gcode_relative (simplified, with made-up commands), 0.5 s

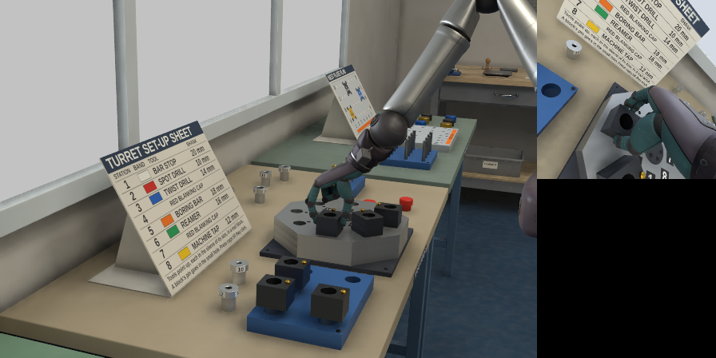R 549 81 99, 0 0 -100, 99 17 0, 42, tips 15 18 125, 24 74 125, 6 74 125, -10 43 56, -22 42 51. Base. Camera -32 1379 590, 48 -84 -27, -87 -50 2

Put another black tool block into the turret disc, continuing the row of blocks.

G91 G1 X-0.8 Y0.0 Z7.7 A0.0 B0.0 C0.0 S59.8
M100 (thumb) -3.5 -46.4 11.3
M100 (index) 1.8 30.6 5.0
M100 (middle) 0.4 30.5 7.3
M100 (ring) 0.3 -0.5 2.3
M100 (little) -0.4 -1.0 1.1
